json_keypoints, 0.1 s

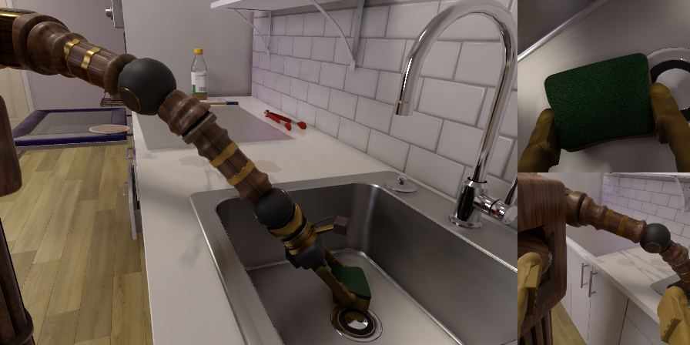R 352 -97 1199, -40 91 -7, 91 39 -17, 100. L 659 501 771, 56 39 -73, 57 -82 0, 73. Camera 858 -35 1210, -57 73 -37, 78 62 4
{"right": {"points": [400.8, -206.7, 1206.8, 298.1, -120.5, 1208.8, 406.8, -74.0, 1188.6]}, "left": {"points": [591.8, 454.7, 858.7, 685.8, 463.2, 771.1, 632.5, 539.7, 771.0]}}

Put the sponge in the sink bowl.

{"right": {"points": [400.7, -207.0, 1206.8, 298.0, -120.6, 1208.7, 406.8, -74.2, 1188.5]}, "left": {"points": [590.7, 455.9, 851.6, 684.6, 464.9, 764.3, 632.0, 540.7, 764.2]}}
